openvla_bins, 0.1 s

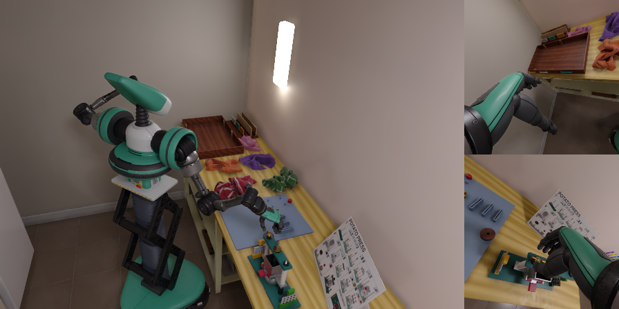R 163 321 1374, -3 86 52, 98 -7 18, 29, tips 14 25 124, 21 68 125, 4 69 125, -12 69 122, -28 70 109. L -500 -287 1971, -4 86 52, -50 43 -75, 96, tips 15 12 123, 21 -106 124, 4 -106 125, -13 -107 122, -28 -104 102. Base. Camera 2044, 4 -85 -52

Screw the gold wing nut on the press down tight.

127 132 130 128 122 124 76 128 128 128 128 128 128 128 128 128 128 128 128 128 128 128 128 128 128 128 128 128 255 128 128 128 128 128 128 128 128 128 128 128 128 128 128 128 128 128 128
